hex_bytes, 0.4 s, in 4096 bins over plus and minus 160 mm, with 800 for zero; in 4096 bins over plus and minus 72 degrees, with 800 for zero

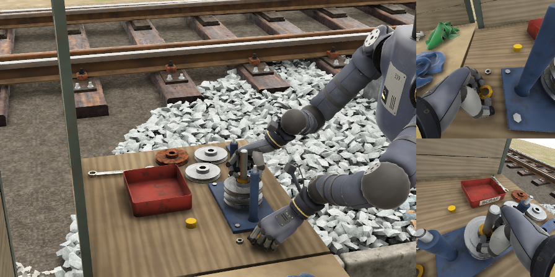R 93 847 1526, -22 90 -38, -86 0 51, 17, tips 19 24 107, 19 68 108, 6 45 63, -10 43 56, -22 42 51. L 138 933 1356, -25 90 36, 82 0 57, 18, tips 17 -22 107, 17 -68 107, 6 -44 72, -10 -40 64, -21 -39 58. Base. Camera 929, 0 42 91, 100 1 0

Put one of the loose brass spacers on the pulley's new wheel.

800800800800800800FB37F07F77FB80080080080080080080080080080080080089A8086D0800800800F867F684A8117EA7C18238007FF7DD8017FE7DE8017F87EB800800800
